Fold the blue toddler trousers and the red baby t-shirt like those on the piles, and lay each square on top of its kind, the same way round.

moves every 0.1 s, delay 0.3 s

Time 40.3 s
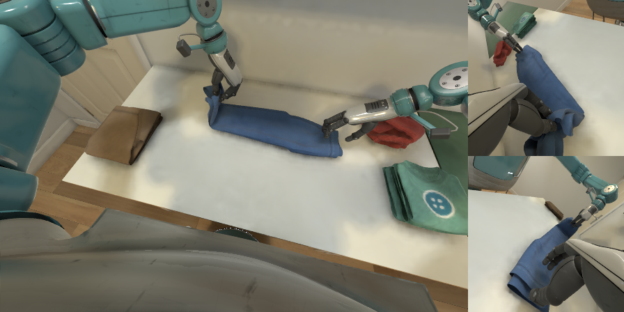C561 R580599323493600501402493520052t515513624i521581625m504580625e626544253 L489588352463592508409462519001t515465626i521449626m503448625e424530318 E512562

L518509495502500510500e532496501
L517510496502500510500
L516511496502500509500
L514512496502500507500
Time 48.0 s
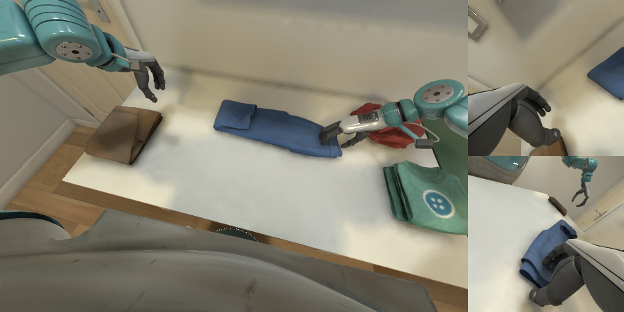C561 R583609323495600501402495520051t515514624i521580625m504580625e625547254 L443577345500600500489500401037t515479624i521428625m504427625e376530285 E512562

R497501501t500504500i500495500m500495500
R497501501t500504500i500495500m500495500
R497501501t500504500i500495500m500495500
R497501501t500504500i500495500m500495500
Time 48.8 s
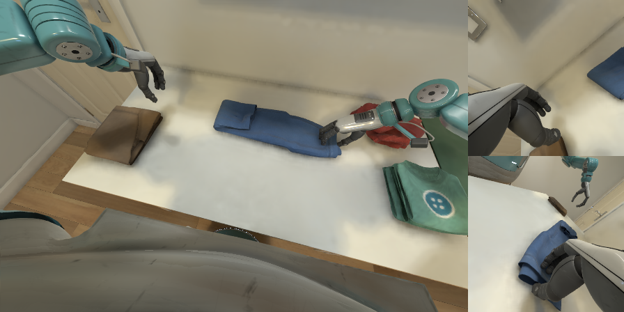C561 R580609323495600501402495520030t516523624i521569625m504568625e625547255 L443577345500600500489500401037t515479624i521428625m504427625e376530285 E512562

R497502501t499505500i500495500m500495500
R497502501t500506500i500495500m500495500
R497502500t500506500i500495500m500495500
R497503500t500507499i500494500m500495500
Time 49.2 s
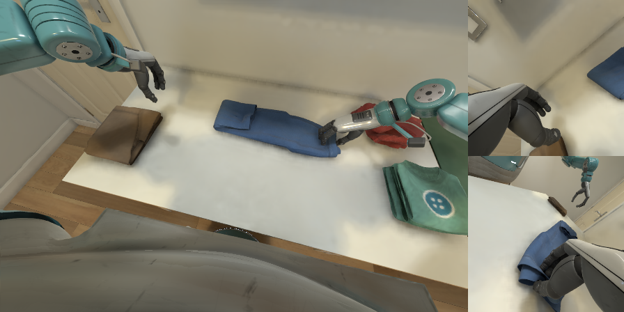C561 R579609324495600501402494520020t515528625i521564625m504563625e624547255 L443577345500600500489500401037t515479624i521428625m504427625e376530285 E512562

R497503501t500508499i500494500m500495500
R497503501499500499500i500493500m500495500
Rt501502499i500493499m500495500
Rt501502499i500492498m500494500
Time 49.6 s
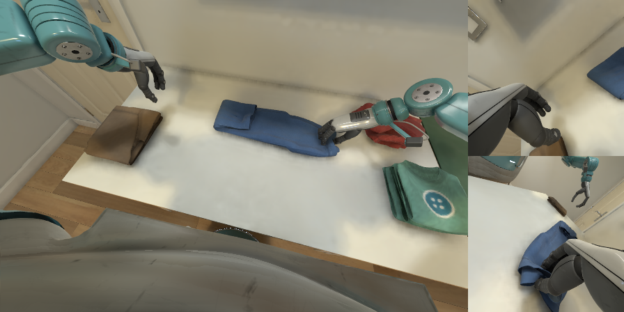C561 R577609324495600502402494520010t514533625i521558626m504557625e624547256 L443577345500600500489500401037t515479624i521428625m504427625e376530285 E512562

Ri500496499m500494499
Rt501505499m500499499
Rt502519495i498489496m501496497
Rt504531488i498481491m501492495
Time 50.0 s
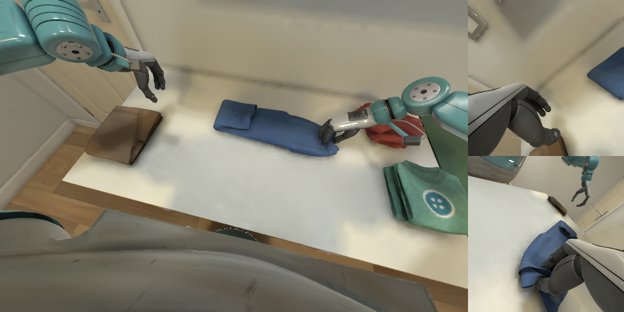C561 R576609324495600501402495520006t514532625i522552626m504552626e624547256 L443577345500600500489500401037t515479624i521428625m504427625e376530285 E512562

Rt505538483i497476488m501489494
hold
Rm500489494
hold
R500502499i497476488
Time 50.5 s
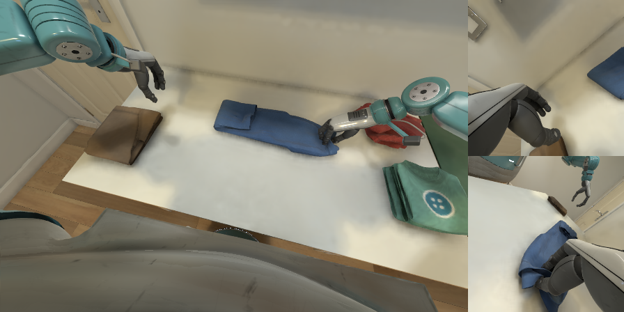C561 R576609324495600501402495520002t513534625i520551626m505551625e624547256 L443577345500600500489500401037t515479624i521428625m504427625e376530285 E512562

R498496499t506537483m503489495
R497491500500500498500
R495486501500500498500
R495485501499500498500 L500500500
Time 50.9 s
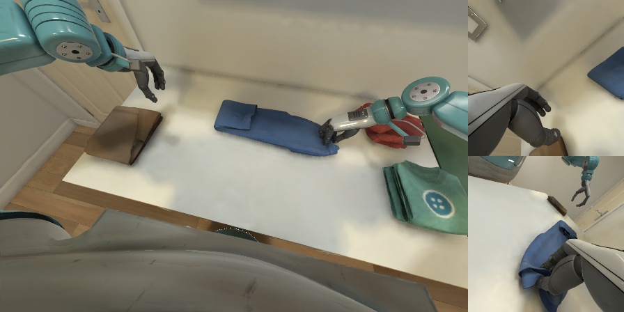C561 R576608324495600501402495521000t514534625i521551626m502549624e624547256 L443577345500600500489500401037t515479624i521428625m504427625e376530285 E512562

R494484501499500498500i497476487e500489503
R493485501e499489505
R492484502500499498500
R492484502500499498500
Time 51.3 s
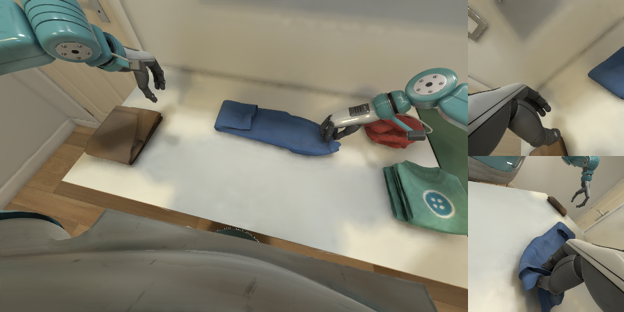C561 R575603324498600500402498521000t514535625i521550626m504550625e624545257 L443577345500600500489500401037t515479624i521428625m504427625e376530285 E512562

R490484502499500498500
R489483503499500498500
R487482503499500497500
R485482503499500497500
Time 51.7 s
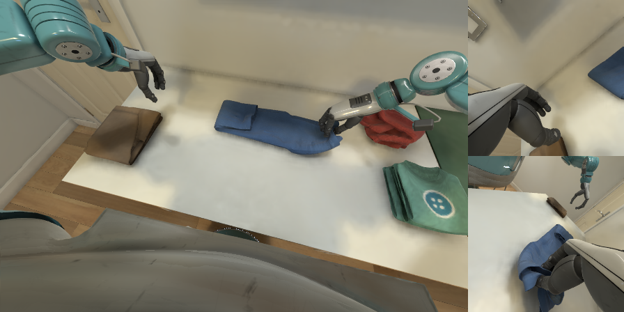C561 R572597325501600500402501520000t514535625i521550626m504550625e623541259 L443577345500600500489500401037t515479624i521428625m504427625e376530285 E512562

R483482504500500497500
R482482504500500497500
R480483505499500497500
R479484505499500497500
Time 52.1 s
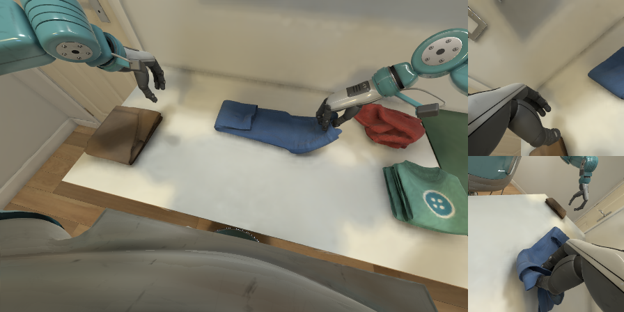C561 R566589326505600499402505520000t514535625i521550626m504550625e621537262 L443577345500600500489500401037t515479624i521428625m504427625e376530285 E512562

R478486505499500497500e487487516
R477487505499500496500
R475489506499500496500
R473490506499500496500
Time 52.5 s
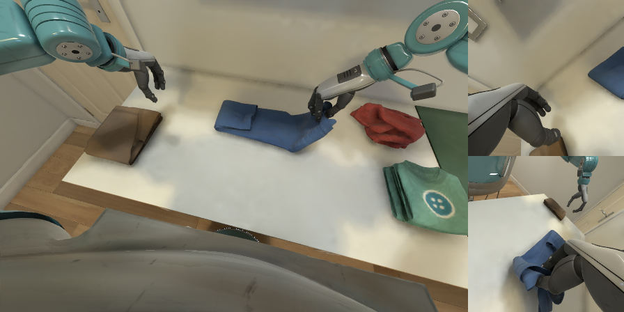C561 R558582328509600498402510520000t514535625i521550626m504550625e617533268 L443577345500600500489500401037t515479624i521428625m504427625e376530285 E512562

R471490507499500495500
R470491507499500495500
R470493507500500495500e474486518
R470496506500500495500e473487517
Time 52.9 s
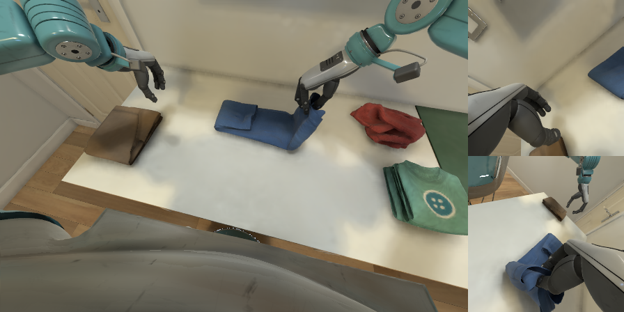C561 R548577330515599496403516520000t514535625i521550626m504550625e610528275 L443577345500600500489500401037t515479624i521428625m504427625e376530285 E512562

R471498506499500495500
R471502506499500495500
R472504507499500494500
R472506506499500494500
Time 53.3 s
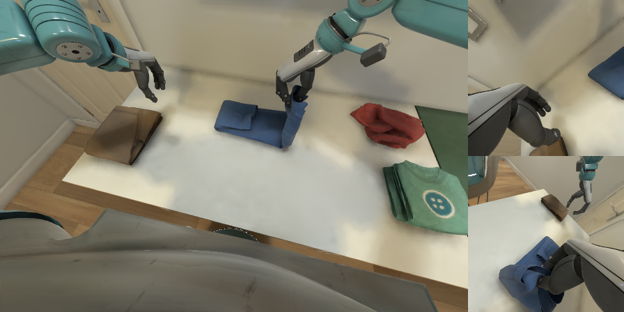C561 R536574333523597496405523520000t514535625i521550625m504550625e599523283 L443577345500600500489500401037t515479624i521428625m504427625e376530285 E512562

R473508506499500495500
R474509506499500495500
R476509506499500495500
R477509505499500495500
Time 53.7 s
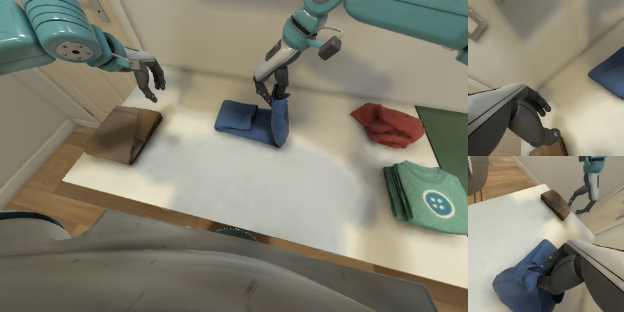C561 R524576335531595493407532519000t514535625i521550625m504550625e585522290 L443577345500600500489500401037t515479624i521428625m504427625e376530285 E512562

R479510504500500495500
R480510504500500496500
R482510505500500497500
R484510504500500497500e476511504
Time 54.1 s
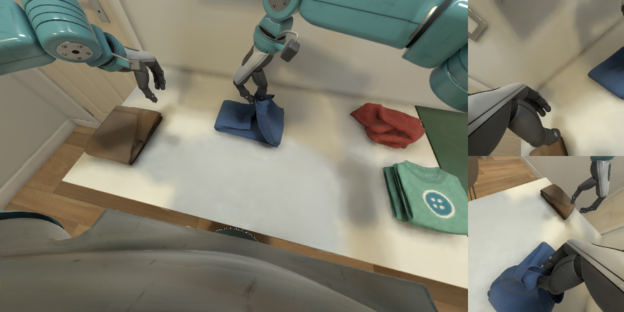C561 R514579338538592492410539519000t514535625i521550625m504549625e572524294 L443577345500600500489500401037t515479624i521428625m504427625e376530285 E512562

R485511503499500497500e478515502
R486512503499500497500e478515501
R487512503500500497500
R487512503
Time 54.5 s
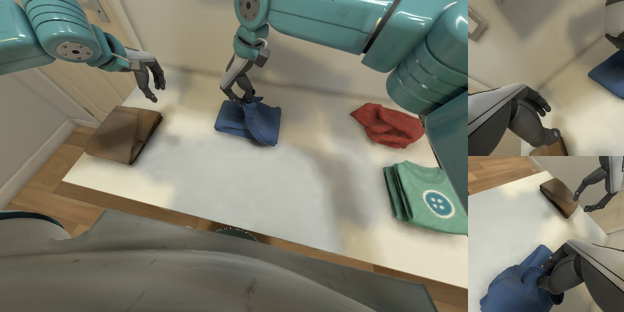C561 R506584339543590491412544518000t514535625i521550625m504549625e561527296 L443577345500600500489500401037t515479624i521428625m504427625e376530285 E512562

R488512503500500498500
R489512503500499498500
R490512502500499498500
R491511502500500498500
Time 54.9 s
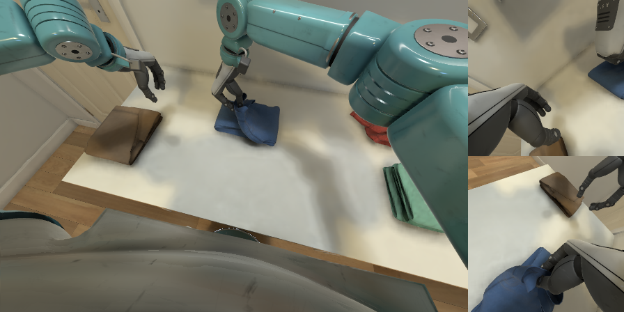C561 R500589340546588490414547518000t514535625i521550625m504549625e552532296 L443577345500600500489500401037t515479624i521428625m504427625e376530285 E512562

hold
hold
R500500500
hold
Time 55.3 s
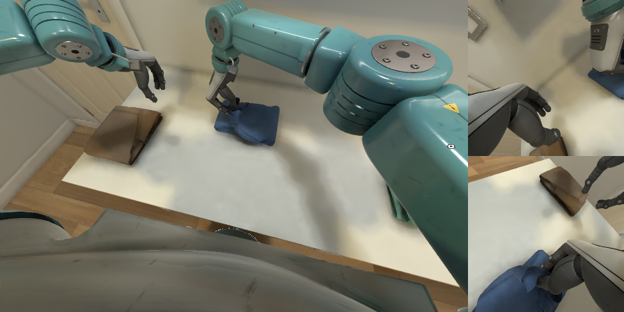C561 R496593342549587490415550517000t514535625i521550625m504549625e543535295 L443577345500600500489500401037t515479624i521428625m504427625e376530285 E512562

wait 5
R498500500500500501500
R497501501500500502500t504530487i498483492m500494496
R496501501500500503500t502509496i500504500m500509500
R496501501500500503500t501489499i500519500m500521500
